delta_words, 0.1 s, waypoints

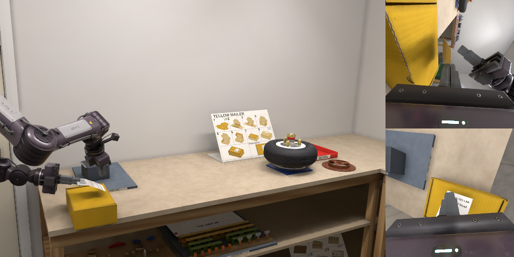R -355 500 1420, 4 88 47, 68 32 -66, 0. L -446 522 1382, 97 16 16, 15 -99 7, 0. Base. Camera 664, 0 22 98, 100 -1 0

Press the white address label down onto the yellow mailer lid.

R left 5 down 10 tipaway 0 L down 20 tipaway 0 open 1 B500500500
